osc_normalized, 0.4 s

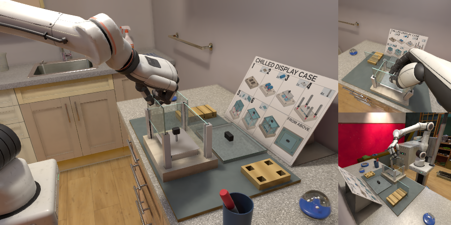R 528 -46 1143, 5 46 -89, 100 0 6, 0, tips 22 57 176, 34 76 177, 9 75 178, -14 61 79, -31 60 72. Base. Camera 333 -742 1430, 29 86 -42, 94 -35 -6

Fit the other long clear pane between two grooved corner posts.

[0.001, -0.005, -0.362, 0.000, 0.000, 0.000, 0.99, 0.000, 0.000, 0.000, 0.000, 0.000, 0.000, 0.000, 0.000, 0.000, 0.000, 0.000, 0.000, 0.000, 0.000, 0.000, 0.000, 0.000, 0.000]
